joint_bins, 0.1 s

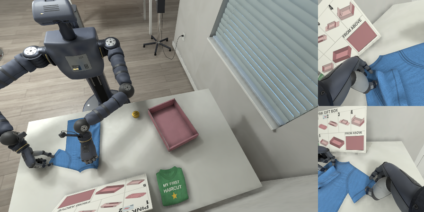R joints 80 59 -99 89 99 -19 39, 636 -229 795, 8 67 -74, 100 -8 3, 13, tips 15 27 124, 15 66 125, 6 44 74, -10 40 66, -21 39 60. L joints 76 9 -77 69 42 -71 56, 680 -15 798, 2 0 -100, -100 9 -2, 13, tips 15 -27 124, 15 -66 125, 7 -44 74, -10 -40 66, -21 -39 59. Torso joints 551. Base. Camera 955 269 1677, -50 18 -85, 27 96 5

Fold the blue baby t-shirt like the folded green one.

128 128 128 128 128 128 127 0 129 133 127 128 123 127 128 128 127 128 128 127 128 128 127 128 128 128 128 128 128 128 34 128 128 128 128 128 128 128 128 128 128 128 128 128 128 128 128 128 128 128
